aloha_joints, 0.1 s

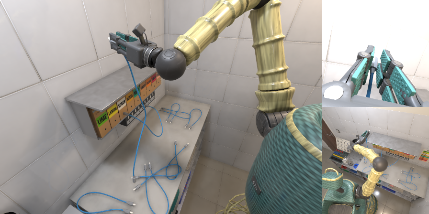R joints 167 25 36 122 -132 -86 -65, 710 -222 810, 82 -54 17, -55 -84 1, 16. Torso joints 782. Base. Camera 501 319 919, 10 -81 -57, -99 -10 -2
[2.921, 0.428, 0.630, 2.127, -2.312, -1.501, -1.130, 0.14, 0.782, 0.000, 0.000, 0.000]

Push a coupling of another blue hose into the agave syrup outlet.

[2.921, 0.428, 0.630, 2.127, -2.312, -1.501, -1.131, 0.00, 0.782, 0.000, 0.000, 0.000]
